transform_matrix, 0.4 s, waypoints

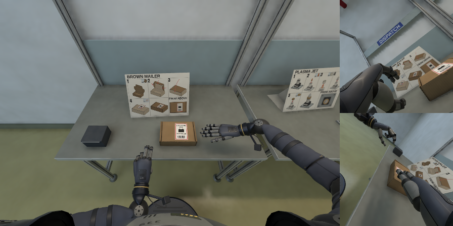R 465 -269 894, 5 25 -97, 17 95 25, 28, tips 55 104 74, 27 143 97, 5 150 106, -17 145 98, -40 125 83. L 365 98 939, 82 -1 -58, -58 0 -82, 50, tips 15 -14 124, 24 -79 125, 6 -79 125, -10 -40 66, -21 -39 59. Base. Head 0 50. Camera 127 0 1542, 64 0 -77, 0 -100 0
right matrix: -0.985 0.168 0.046 0.465 0.175 0.952 0.251 -0.269 -0.002 0.255 -0.967 0.894; gripper: 0.028; thumb: 0.055 0.104 0.074; index: 0.027 0.143 0.097; middle: 0.005 0.150 0.106; ring: -0.017 0.145 0.098; little: -0.040 0.125 0.083
left matrix: -0.006 -0.576 0.818 0.365 -1.000 -0.002 -0.009 0.098 0.007 -0.818 -0.576 0.939; gripper: 0.050; thumb: 0.015 -0.014 0.124; index: 0.024 -0.079 0.125; middle: 0.006 -0.079 0.125; ring: -0.010 -0.040 0.066; little: -0.021 -0.039 0.059
base: 0.000 0.000 0.000
head: 0.001 0.873

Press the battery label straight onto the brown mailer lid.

right matrix: -0.985 0.168 0.041 0.451 0.173 0.952 0.251 -0.325 0.003 0.254 -0.967 0.925; gripper: 0.029; middle: 0.004 0.153 0.102
left matrix: -0.006 -0.576 0.817 0.365 -1.000 -0.002 -0.009 0.098 0.007 -0.818 -0.576 0.939; middle: 0.006 -0.080 0.125
